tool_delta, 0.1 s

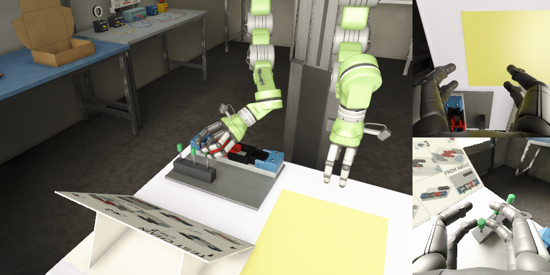R -27 570 870, -81 50 -29, -34 0 94, 29, tips 18 -23 147, 18 22 147, -18 13 145, -18 -13 144. L 323 525 690, 0 100 0, -50 0 -87, 92, tips 18 54 147, 18 -54 146, -18 -54 146, -18 54 147. Base. Camera 701, -2 52 85, 100 4 0

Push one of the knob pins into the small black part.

R527499484500500500501t500501500i500500500m500484493r500516493 L500500500500500500501t500500500i500499501m500499501r500500500 B500500500
